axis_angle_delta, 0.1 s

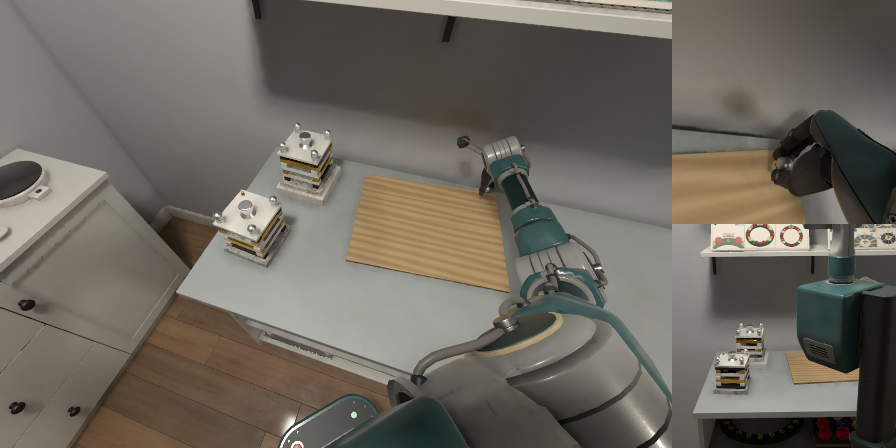R 448 -705 49, -2 -1 -100, 29 -96 0, 10, tips 13 32 125, 21 56 126, 4 58 128, -10 40 66, -21 39 60. Base. Head -26 54. Camera 119 -40 673, 53 -26 -81, -44 -90 0

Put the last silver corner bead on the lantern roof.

position: 1.2 3.6 2.9; rotation: 0.01 0.01 1.00 6.5; gripper: 0.0; thumb: 0.3 1.2 -0.3; index: -0.1 -0.8 -0.3; middle: 0.1 -0.9 -0.4; ring: 0.0 0.0 0.0; little: 0.0 0.0 0.0
base: 0.0 0.0 0.0
